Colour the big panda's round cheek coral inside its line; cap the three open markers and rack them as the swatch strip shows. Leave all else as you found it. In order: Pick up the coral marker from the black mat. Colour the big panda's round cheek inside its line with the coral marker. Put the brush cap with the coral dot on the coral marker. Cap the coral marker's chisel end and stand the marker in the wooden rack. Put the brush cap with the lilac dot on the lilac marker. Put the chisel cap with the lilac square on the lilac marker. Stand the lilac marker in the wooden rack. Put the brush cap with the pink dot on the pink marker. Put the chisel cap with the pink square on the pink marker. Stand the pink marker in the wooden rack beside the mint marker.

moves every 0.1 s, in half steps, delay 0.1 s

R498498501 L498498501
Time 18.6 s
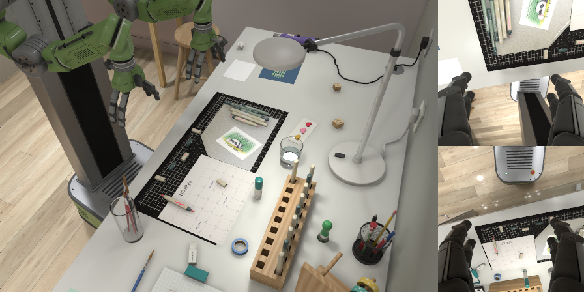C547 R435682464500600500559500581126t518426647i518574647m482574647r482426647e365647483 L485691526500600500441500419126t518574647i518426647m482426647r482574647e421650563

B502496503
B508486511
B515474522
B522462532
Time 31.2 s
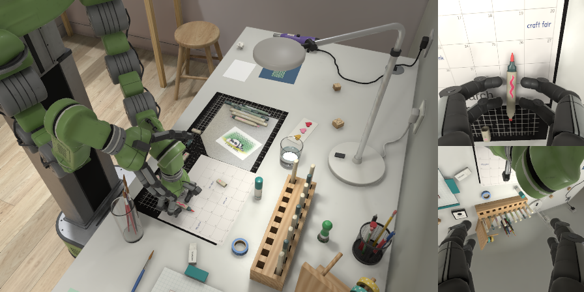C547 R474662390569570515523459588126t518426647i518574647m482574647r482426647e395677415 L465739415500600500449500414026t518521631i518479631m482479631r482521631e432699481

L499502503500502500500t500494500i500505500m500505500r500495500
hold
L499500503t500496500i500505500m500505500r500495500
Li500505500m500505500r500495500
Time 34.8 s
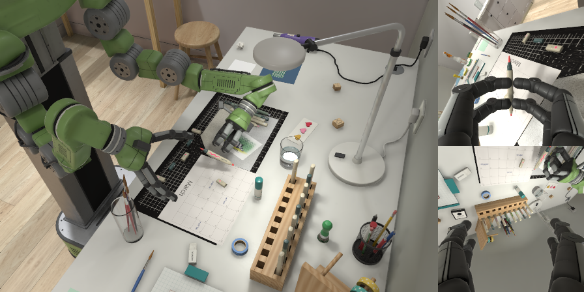C547 R474662390569570515523459588126t518426647i518574647m482574647r482426647e396677414 L497718456444542429461562568000t518508626i518496626m482495626r482506627e458685520

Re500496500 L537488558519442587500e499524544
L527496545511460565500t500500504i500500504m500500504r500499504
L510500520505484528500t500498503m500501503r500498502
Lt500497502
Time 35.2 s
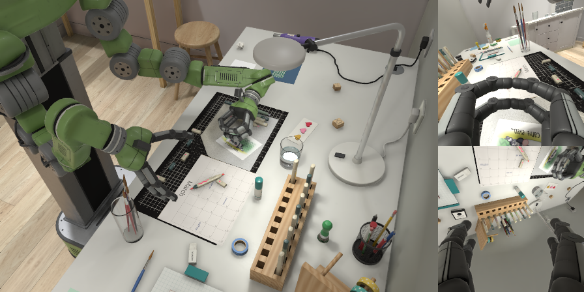C547 R474662390569571515523459588126t518426647i518574647m482574647r482426647e395677415 L505716466455524414416520550000t518508630i518495629m482494630r482506630e457688527

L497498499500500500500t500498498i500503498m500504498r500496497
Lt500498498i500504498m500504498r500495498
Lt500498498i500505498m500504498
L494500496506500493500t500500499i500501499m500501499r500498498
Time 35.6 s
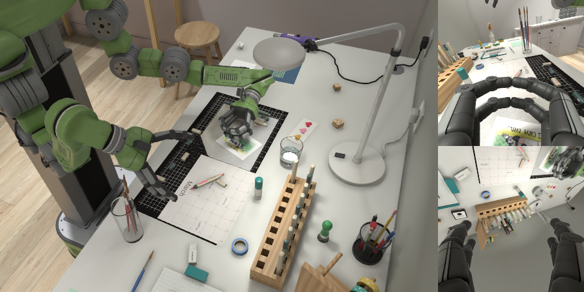C547 R474662390569571515523459588126t518426647i518574647m482574647r482426647e395677415 L505716466455524414415519550000t518508631i518495630m482494631r482506631e457688527

L490504487514502488500t500506500i500493500m500494500r500506499
L483508475525504477500t500512500i500486500m500487500r500513499
L474512463536506466500t500512500i500485500m500486500r500514500
L468516455546508460500
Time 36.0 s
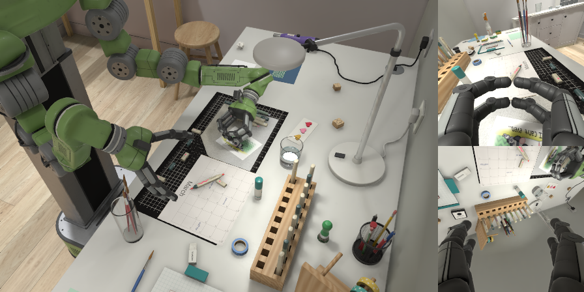C547 R474662390569571515523459588126t518426647i518574647m482574647r482426647e395677415 L502718462457541420419523554013t518516631i518487630m482487631r482513630e451689524

L467518451552510457500t500503500
L466518449552514457500
L466518449552514459500
L469520450555514460500
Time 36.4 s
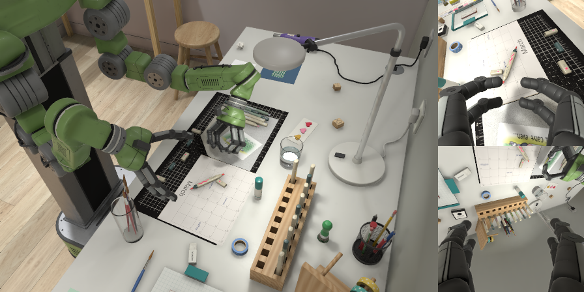C547 R474662390569571515523459588126t518426647i518574647m482574647r482426647e395677415 L496724452471579446433523570026t518521631i518479630m482479631r482521631e444689514

L467520451556516462500
L466520449551516466500
Re500500500 L465522447546514470500e486500428
L471520456536512477500
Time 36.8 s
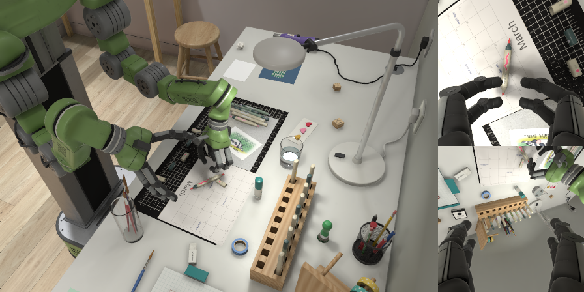C547 R474662390569571515523459588126t518426647i518574647m482574647r482426647e395677415 L489729441491598485446508584026t518521631i518479630m482479631r482521631e440688499

L478514468523508486500
L487508484510504494500
L494502496
hold
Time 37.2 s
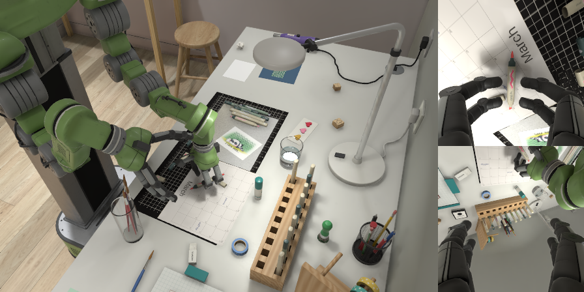C547 R474662390569570515523459588126t518426647i518574647m482574647r482426647e395677415 L485732435500600501451499587026t518521631i518479630m482479631r482521631e438687493

hold
hold
L498504501
L496508502
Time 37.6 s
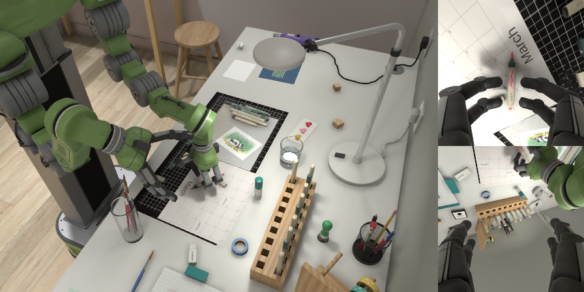C547 R474662390569570515523459588126t518426647i518574647m482574647r482426647e395677415 L485732435500600500451500587026t518521631i518479630m482479631r482521631e438688494

L496514502
L497518503
L497522503
L499522503
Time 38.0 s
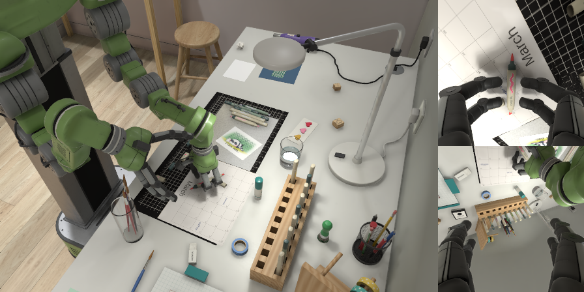C547 R474662390569570515523459588126t518426647i518574647m482574647r482426647e395677415 L485736435500600500451500587026t518521631i518479630m482479631r482521631e438690494

L498516501
L499510503
L499506503
Lt500496500i500502500m500503500r500497500
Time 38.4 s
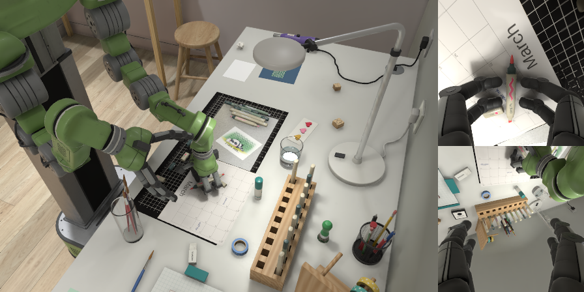C547 R474662390569570515523459588126t518426647i518574647m482574647r482426647e395677415 L485739435500600500451500587026t518521631i518479630m482479630r482521630e437691494

Lt500494500i500504500m500505500r500495500
L499502503500502500500
Li500504500m500505500r500495500
Lt500498500i500504500m500505500r500495500
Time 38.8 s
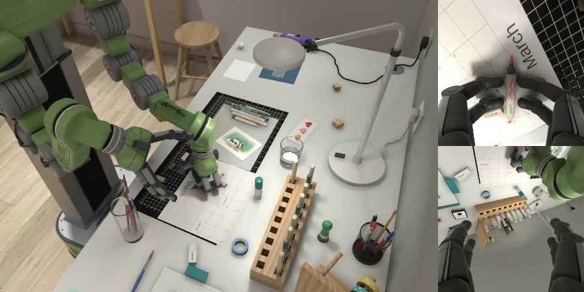C547 R474662390569570515523459588126t518426647i518574647m482574647r482426647e395677415 L485739435500600500452500588017t518516630i518483630m482483630r482517630e437692494

L498502501500498500500t500498500i500504500m500505500r500495500
Lt500497500i500504500m500505500r500495500
Lt500501500i500500501m500501500r500499500
Lt500497498i500506497m500507497r500493497
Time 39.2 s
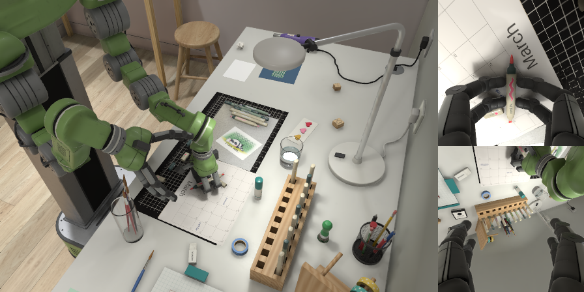C547 R474662390569570515523459588126t518426647i518574647m482574647r482426647e395677415 L485739435500600500451500587013t518514631i518486631m482486631r482514631e437691494

Lt500493495i500513493m500513493r500487493
L499502503t500489494i500517490m500517490r500482490
L499500503
L499496503m500516491
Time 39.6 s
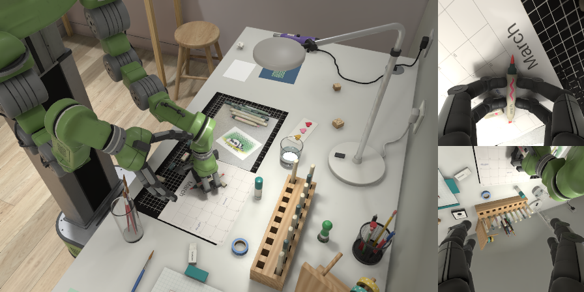C547 R474662390569570515523459588126t518426647i518574647m482574647r482426647e395677415 L485739435500600500451500587009t518513629i518488629m482488630r482513630e437692494

L499490503498500501500
L499478503
R500498504498498501500t500503500i500497500m500497500r500503500 L502468506496498502500
R507500508490488502500t500508500i500492500m500492500r500508500 L509462518485492506500
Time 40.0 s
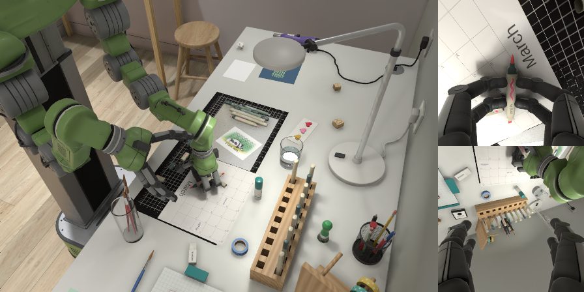C547 R474662390569571515523459588126t518426647i518574647m482574647r482426647e395677415 L485736435500600499451501587009t518513630i518488629m482488630r482513630e438690495

R521502513480474504500t500512500i500488500m500488500r500512500e530496488 L517462532473486513500
R537506526464452506500t500511500i500489500m500489500r500511500e550492486 L528466547460480523500
R549510536451434507500t500508500i500489500m500489500r500511500 L536468561450474531500
R553520545445420509500t500506500i500489500m500489500r500511500 L540470566446472537500
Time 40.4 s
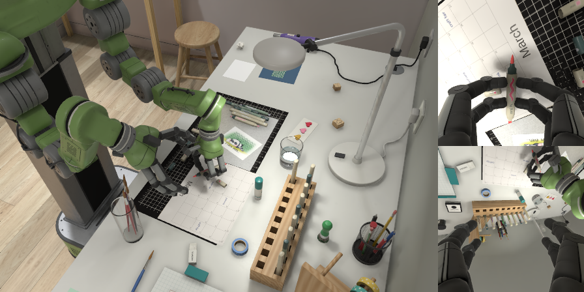C547 R480663393562576518498479598106t518439647i518561647m482561647r482439647e405674413 L489728442489596475439514578009t518513630i518488629m482488630r482513630e439690508

R550532553444412510500t500505500i500489500m500489500r500511500 L540470566445472540500e521514567
R543548558447408509500t500505500i500489500m500489500r500511500 L538470567446474542500
R538566560449404508500t500507499i500489496m500489496r500511496 L537472565447478545500
R531586565452400509500t500508500i500489492m500489492r500511492 L537476563447480550500
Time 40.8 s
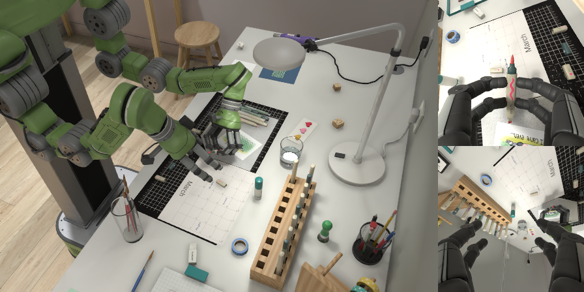C547 R490673405542588520435514575086t518446647i518548647m482548647r482452647e413669420 L498721455472571435420520556009t518513630i518488629m482488630r482513630e444691521

R525602567456398509500t500509500i500488487m500488487r500512487 L538478562450482551500
R519616568461396510500t500509496i500488487m500488487r500512487 L534490555454488547500
R513628568464396513500t500509493i500489491m500489491r500511491e518550544 L526504543460492540500e545504525
R505638569467396514500t500509490i500490496m500490496r500510496e509528527 L515514526473494528500e530518516
